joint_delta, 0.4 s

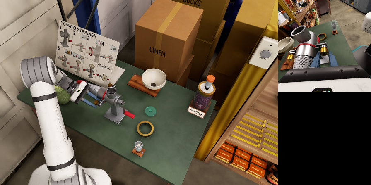R joints -21 39 108 -43 81 -11, 485 4 137, -24 -82 -52, -90 39 -21, 27. Torso joints 489. Camera -137 -260 1111, 59 4 -81, 9 -100 2

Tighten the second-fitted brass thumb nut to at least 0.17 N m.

R507490484528527423503
